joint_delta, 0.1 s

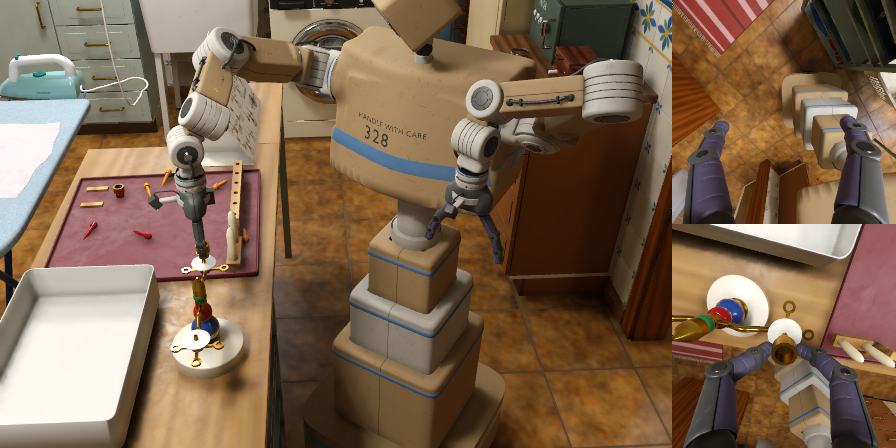R joints 118 13 -131 66 -70 38 -85, 495 -254 998, -1 1 -100, -71 -71 0, 23, tips 0 -20 146, 0 20 146. L joints 139 36 -111 140 -65 31 -76, 261 228 1040, 0 0 -100, 0 -100 0, 126, tips 0 75 146, 0 -74 147. Torso joints 501. Base. Camera 1329 634 1894, -68 -45 -58, -54 84 -1

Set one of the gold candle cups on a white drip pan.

R496502499501503494501485t500516494i500477491 B500500500
